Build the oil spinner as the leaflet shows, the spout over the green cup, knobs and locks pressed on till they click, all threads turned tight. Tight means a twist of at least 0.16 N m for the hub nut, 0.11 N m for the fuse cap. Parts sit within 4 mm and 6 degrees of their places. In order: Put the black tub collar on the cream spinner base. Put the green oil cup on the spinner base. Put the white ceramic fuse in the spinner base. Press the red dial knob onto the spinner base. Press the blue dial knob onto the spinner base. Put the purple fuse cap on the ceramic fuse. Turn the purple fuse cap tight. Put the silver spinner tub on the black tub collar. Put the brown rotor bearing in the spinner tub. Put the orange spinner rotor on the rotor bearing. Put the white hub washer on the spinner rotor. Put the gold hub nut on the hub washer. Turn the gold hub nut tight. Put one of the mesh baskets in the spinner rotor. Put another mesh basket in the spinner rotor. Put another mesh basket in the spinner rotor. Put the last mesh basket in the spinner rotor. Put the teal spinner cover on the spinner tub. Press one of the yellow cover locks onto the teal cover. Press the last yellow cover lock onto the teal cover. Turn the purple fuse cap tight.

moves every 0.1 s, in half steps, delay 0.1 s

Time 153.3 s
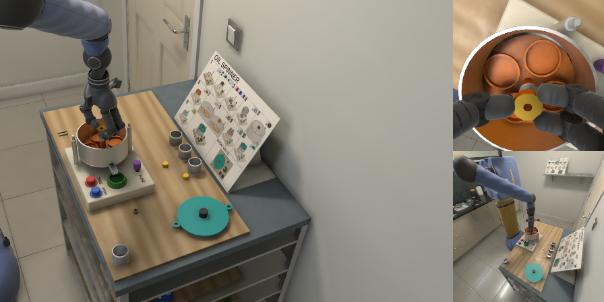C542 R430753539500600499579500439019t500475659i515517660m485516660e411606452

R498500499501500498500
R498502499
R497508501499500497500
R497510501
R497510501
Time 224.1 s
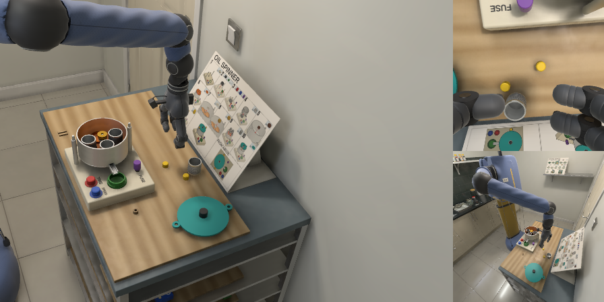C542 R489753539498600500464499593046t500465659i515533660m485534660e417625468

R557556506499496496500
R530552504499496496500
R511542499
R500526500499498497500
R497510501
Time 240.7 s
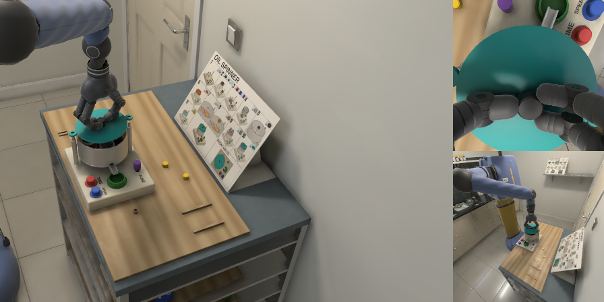C542 R430745539499600500428499430015t500480658i515517660m485517660e410617442

R499502502499502510500
R499506502
R497510503
R497510503
R497508501
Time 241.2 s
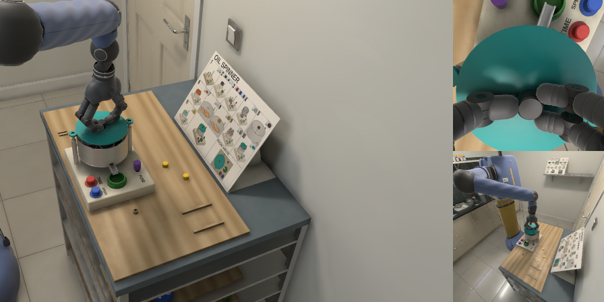C542 R430747539493600499428494431015t500480658i515517660m485517660e411619444

hold
hold
hold
R497502503
R497508503
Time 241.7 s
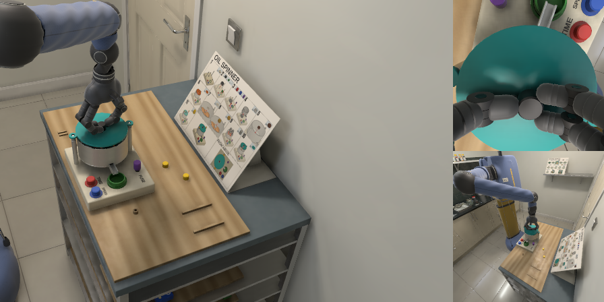C542 R430748539493600499428494431015t500480658i515517660m485517660e411620444

R497510501
R497508501
hold
Rt500504498i500494496m500494497
hold
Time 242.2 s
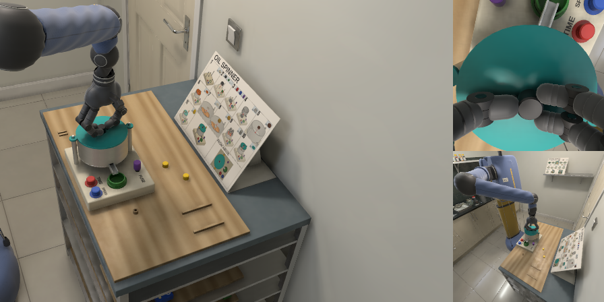C542 R430751539493600499428494431015t500479658i515517660m485517661e411622445

hold
R497498501t500502499i500497498m500497498
Rt500501500i500500501m500501500
Rt500499500i500502500m500502500
Rt500497500i500503500m500503500
Rt500496500i500504500m500504500
hold
Rt500499500i500503500m500503500
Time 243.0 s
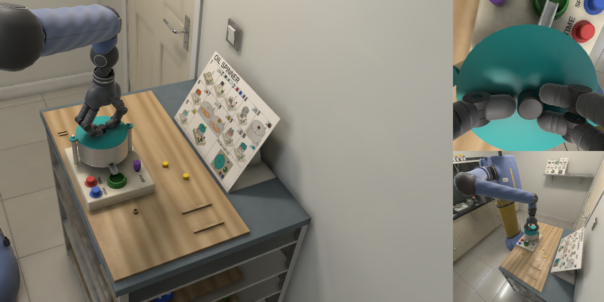C542 R430751539493600499428494431023t500475658i515520660m485521661e411622444

hold
hold
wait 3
R499486502i500501499m500501499
R499472502
R506458502i500501500m500501500
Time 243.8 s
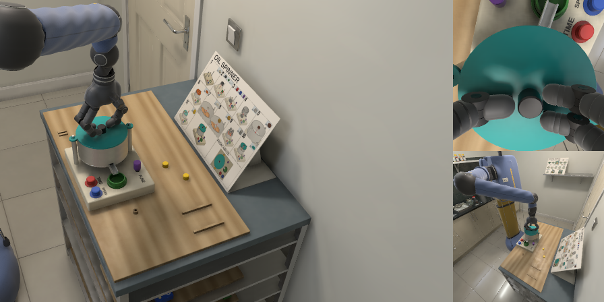C542 R431749539493600499428494431026t500475658i515523660m485523660e411622444

R516454501
R537464498501500498500
R556480496
R578506493499500497500
R598526491499500496500e510510527
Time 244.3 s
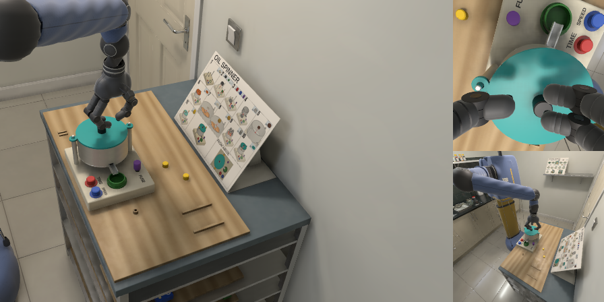C542 R441742538494600499428495431026t500475658i515524660m485524660e411617444

R605540489
R608546488499500496500
R608550488500500494500
R608554486
R604556486502500494500
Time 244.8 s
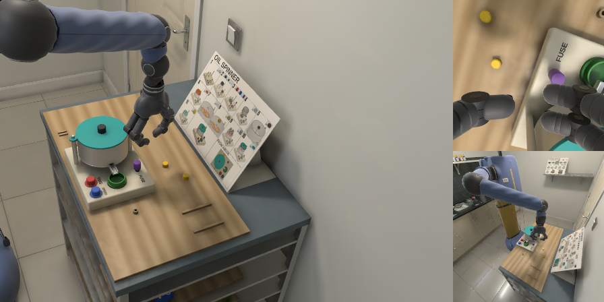C542 R470754535496600499428496431026t500475658i515524660m485524660e414623454

R601558489
R590560490500500494500
R574562493e507550566
R551556494500500494500
R531548496500500494500
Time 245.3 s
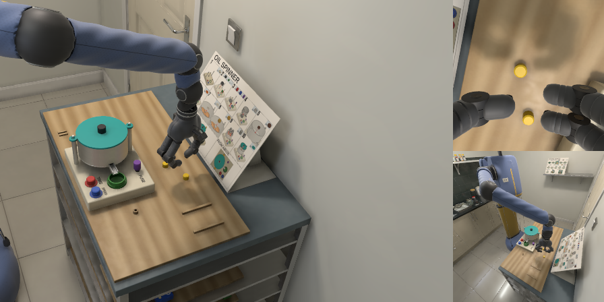C542 R494770532497600500428498431026t500475658i515524660m485524660e418635469

R514536496
R504522501499500496500
R499508502
hold
hold
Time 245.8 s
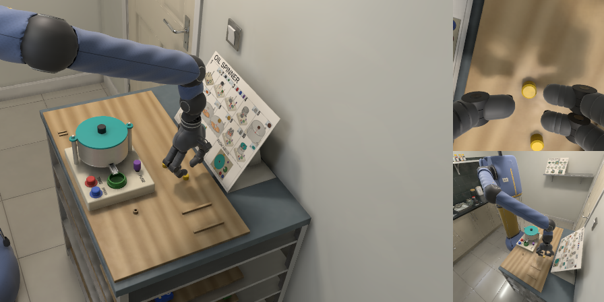C542 R498777531500600500428500431026t500475658i515524660m485524660e418641474

hold
R497508503
R497520503
R497534503
R499538502
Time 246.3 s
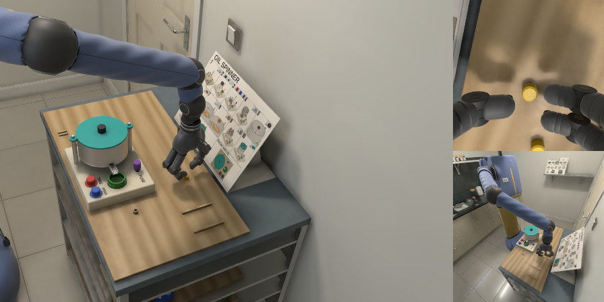C542 R498781532500600500428500431026t500475658i515524660m485524660e418643474

R499532502
R497518501
R496508501
hold
hold
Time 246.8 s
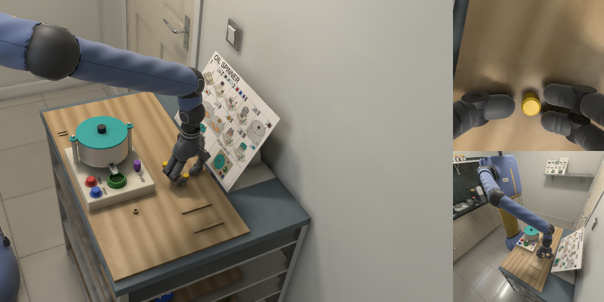C542 R498788532500600500428500431026t500475658i515524660m485524660e418648477

hold
Rt500505500i500495500m500495500
hold
Rt500504500i500495500m500495500
Rt500503500i500495500m500495500
Ri500495500m500495500
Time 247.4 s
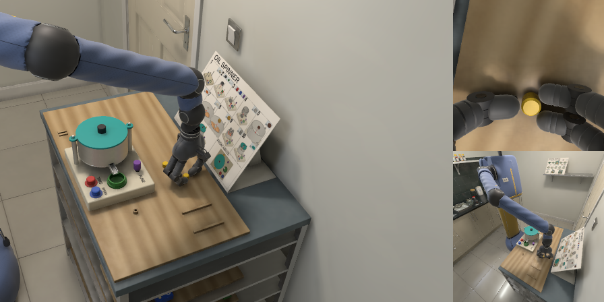C542 R498787532500600500428500431017t500480658i515519660m485519660e418648477

Rt500503500i500495500m500495500
Rt500503500i500495500m500495500
Rt500499500i500500499m500495500
Rt500500499i500499499m500499499
Rt500504498i500497498m500498498
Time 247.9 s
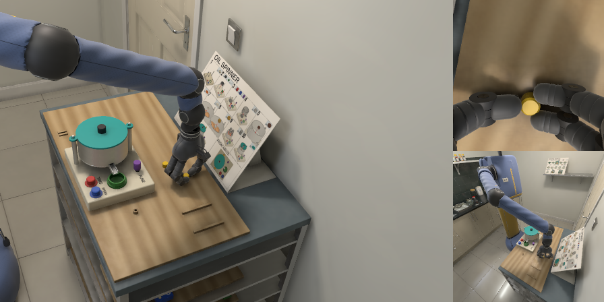C542 R498787532500600500428500431010t500481659i515514660m485513661e418648477

Rt500506497i500496498m500498497
Rm500497498
R497490501i500496499m500496499
R497480501m500496499
R497460501
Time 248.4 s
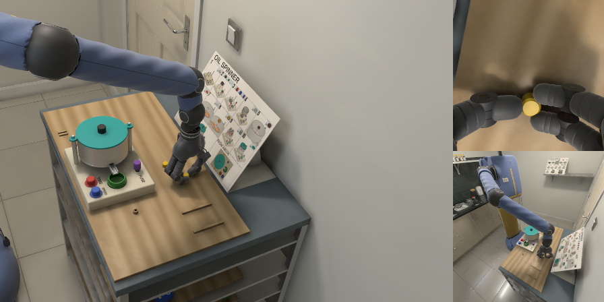C542 R498787532500600500428500431008t500483658i515514660m485513660e418648477

R496436501i500496498
R491416501
R485404501t500505498i500495498m500496498
R466404501
R448414499m500495498
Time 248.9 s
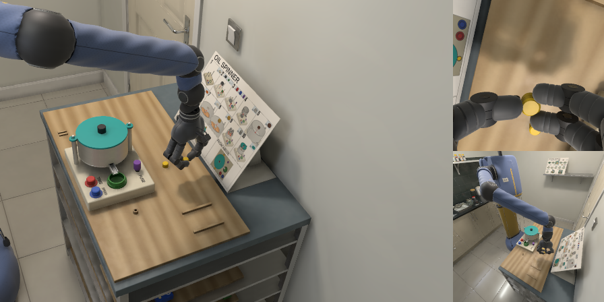C542 R496767532501600500428501431008t500483658i515513660m485513660e418636470

R424426500t500506497i500494497m500495497
R405438500
R391450499t500507497m500494497e482466439
R382462499i500494497e481472439
R378470499e480482445
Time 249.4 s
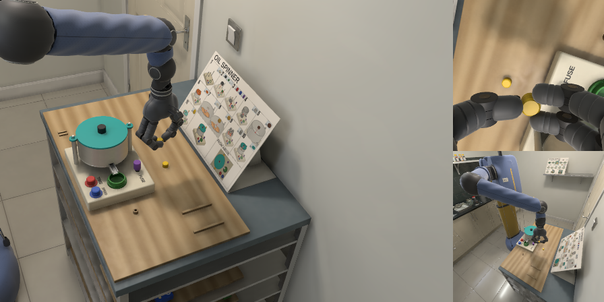C542 R473751531502600500428501431007t500483658i515513660m485512660e414622451

R378474499
R376472499
R376472499
R376476499e483492463
R378478499e484490465
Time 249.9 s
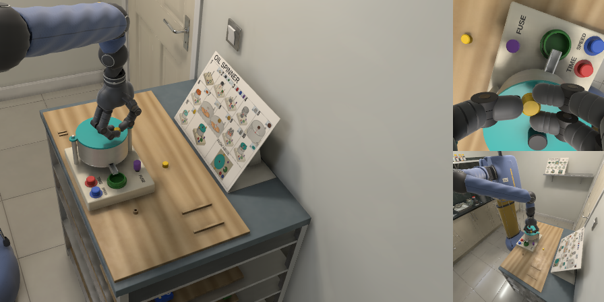C542 R441744530502600500428501431007t500483658i515513660m485512660e408618436

R384486499e487496475
R397496499
R415510501
R439522501
R461528502t500505498m500495498
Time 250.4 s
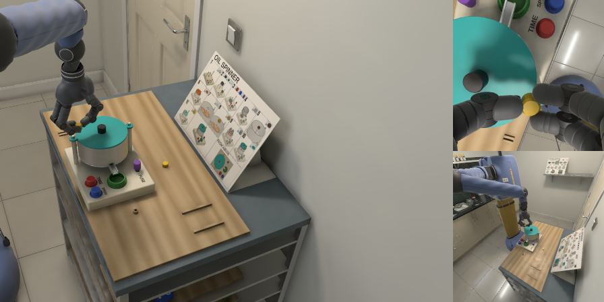C542 R414743529501600500428501431007t500483658i515513660m485512660e405617430

R480524502t500504499i500495498m500496499
R491514501
R496504501m500496498
Rt500505498
hold
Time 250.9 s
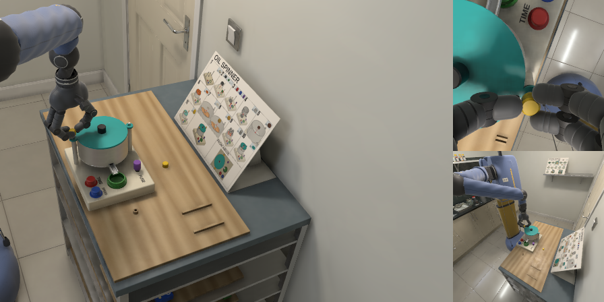C542 R411748529500600500428500431008t500483659i515513660m485512660e405621430

hold
R499500504501500498500
R499504504501500496500
R499506502
R497508501
R497508501
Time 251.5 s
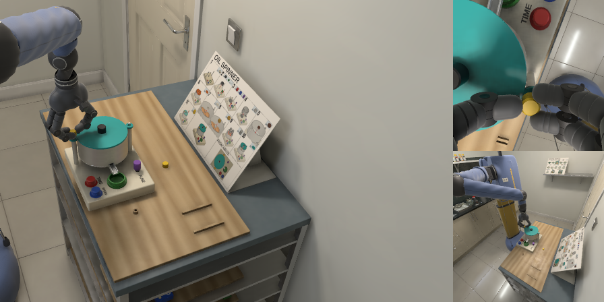C542 R412749529502600501428502431008t500483659i515513660m485512660e405622429

R497508501
hold
hold
hold
R497504501t500508496i500493496m500493497
R497512501t500512493i500490494m500490495
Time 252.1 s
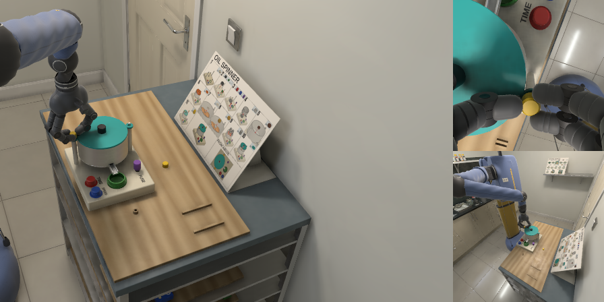C542 R411751529502600501428502431008t500483659i515513660m485512660e405623430

R497516501i500489494
R497518501t500513493i500488494m500489494
R497524501t500515492i500487494m500488494
R499530502t500516491i500486493m500487493
R497534501t500516492
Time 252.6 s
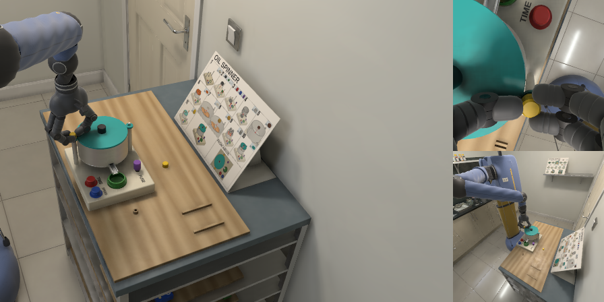C542 R411752529502600501428502431006t500484656i515513658m485511658e405624430

R497540501
Rm500487495
hold
R497522501
R497510501
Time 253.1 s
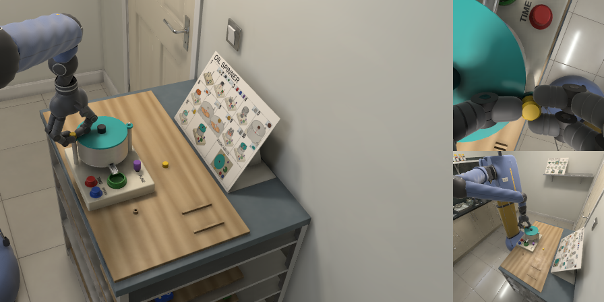C542 R411753529502600500428502431005t500484655i515514655m485510656e406626430

R496498499
R496492499
R496490499
hold
R497492501
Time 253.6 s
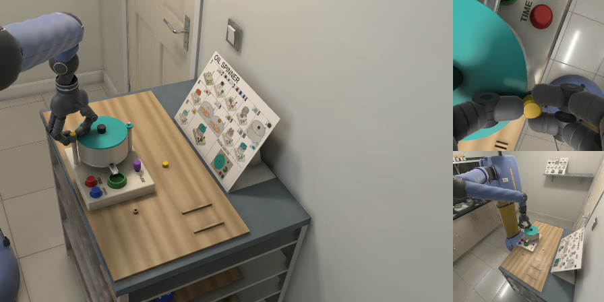C542 R411753529502600501428501431004t500485657i515512659m485510659e406625430

hold
hold
R497496501
hold
hold
hold
R497498501
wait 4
Rt500513493i500489494m500490494
Rt500504497i500497497m500499497
Rt500496501i500506500m500508500
Rt500493502i500508501m500510501
Rt500493502i500508501m500510502
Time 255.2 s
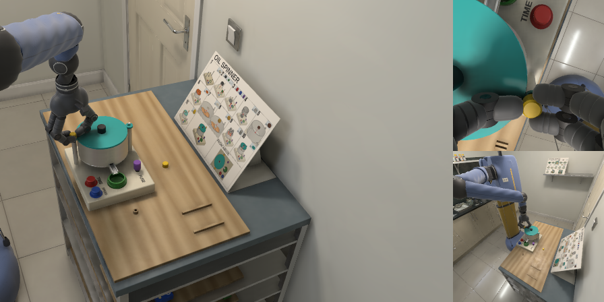C542 R411752529502600501427502431008t500484657i515514659m485513659e406625430

Rt500495501i500507501
Rt500496500i500503500
Rt500497501i500499500m500500499
Rm500499500
Rt500499501i500499500m500499500
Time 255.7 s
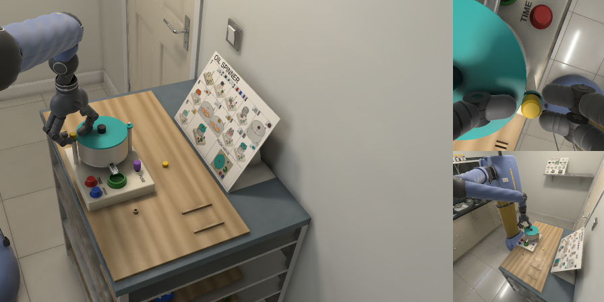C542 R411752529502600501428502431023t500476658i515522660m485522660e405625430

Rt500500501
hold
Rt500499501i500502500m500501500
R497490501t500497501i500503500m500503500
R497476501
R499460502498506499500t500498500
R501452503498514499500t500500499
R518456508500526500500t500501499
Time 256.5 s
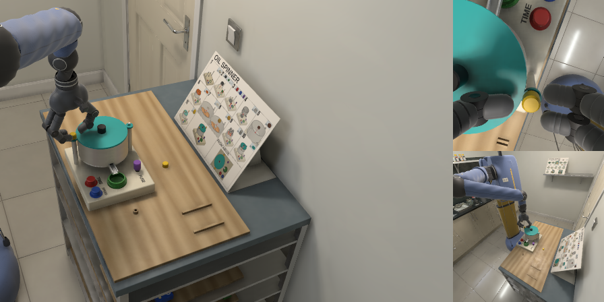C542 R412748529502600500426502432028t500473659i515524660m485524660e405622429

R546470513500540500500
R578486520499552502500e510496520
R602498524499556502500e515504530
R615504528500558500500e520486547
R619508527498556499500e523482556
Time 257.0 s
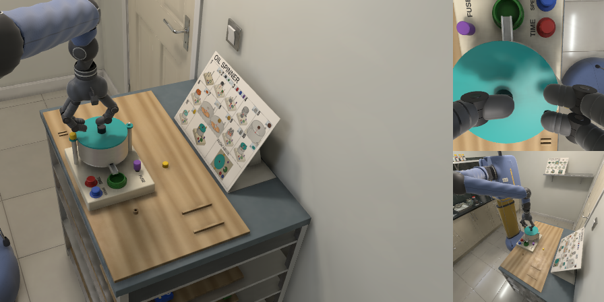C542 R427742532501600500406501465027t500474659i515524660m485524660e407620434

R623506529499556497500e524498561
R619508527499556497500e523520558
R618508527501558498500e522530560
R614510525501558498500e521534562
R598518522499556496500e519540563
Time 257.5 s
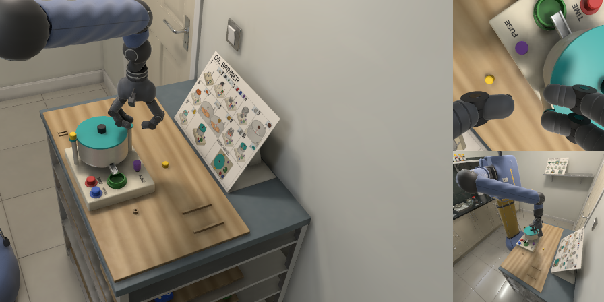C542 R460745540499600499401499517027t500474659i515524660m485524660e413620450

R578530518499556496500e516542554
R551546513499556497500
R529560508499556497500
R509584505499556497500
R502590501501556496500
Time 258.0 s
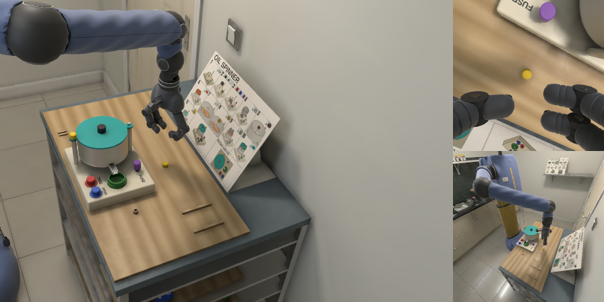C542 R479755544499600499424500564027t500474659i515524660m485524660e417632464

R496586501501550496500
R494572500501540498500
R495550503501526498500
R497532503
R497516503499502497500
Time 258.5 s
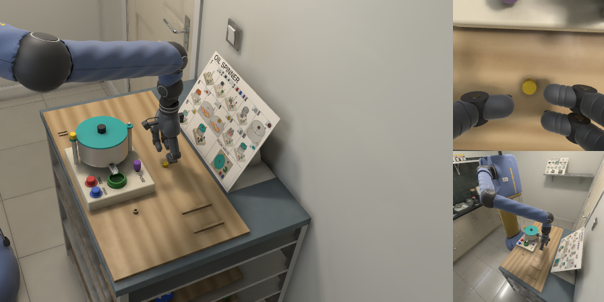C542 R480775544500600500456499590027t500474659i515524660m485524660e416648466

hold
R496498501500500500500
hold
hold
hold
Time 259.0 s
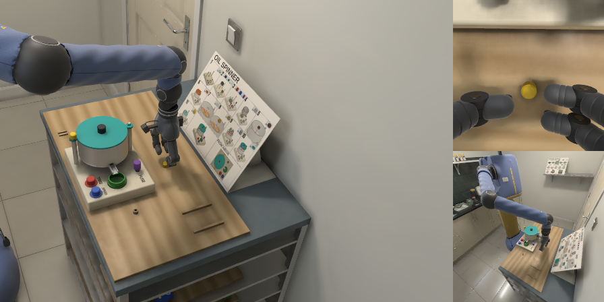C542 R480778544500600500457500590027t500474659i515524660m485524660e416650466

R497496501
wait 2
R497498501
R497506501
R497518501
R497532501
R497540501
